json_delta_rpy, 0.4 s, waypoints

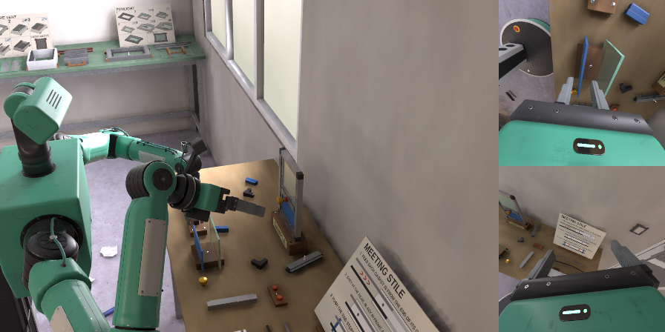R 473 -369 634, 83 17 -54, 41 -84 36, 110. L 468 279 158, 3 -16 -99, 100 -3 3, 34. Base. Camera 259 -1249 1253, 22 84 -50, 97 -26 -1

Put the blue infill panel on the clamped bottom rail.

{"right": {"position": {"x": -1.2, "y": 0.2, "z": 0.5}, "rotation": {"roll": 0.0, "pitch": -0.1, "yaw": 0.0}}, "left": {"position": {"x": 3.9, "y": -5.9, "z": 0.0}, "rotation": {"roll": -0.2, "pitch": 1.7, "yaw": 2.0}}}
